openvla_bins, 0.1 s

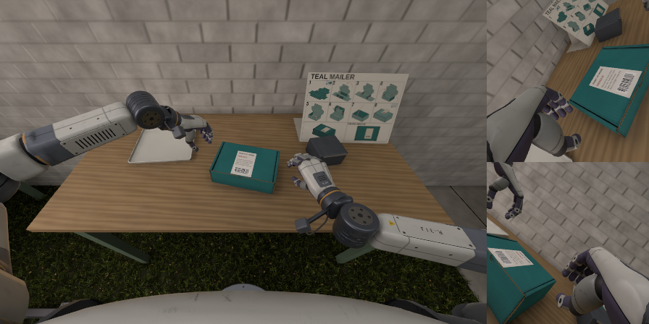R 157 31 547, -19 -1 98, -21 -98 -5, 30, tips 15 25 124, 21 69 126, 4 69 126, -12 70 122, -28 72 110. L -146 -64 618, 5 60 80, -69 60 -41, 39, tips 15 -20 124, 21 -74 126, 4 -74 125, -13 -75 121, -27 -77 109. Base. Head 0 50. Camera 1366, 0 -64 -77

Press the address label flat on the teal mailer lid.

128 128 128 128 128 128 80 128 128 128 128 128 128 128 128 128 128 128 128 128 128 128 111 122 130 129 132 131 106 128 128 128 128 128 128 128 128 128 128 128 128 128 128 128 128 128 128 128 128
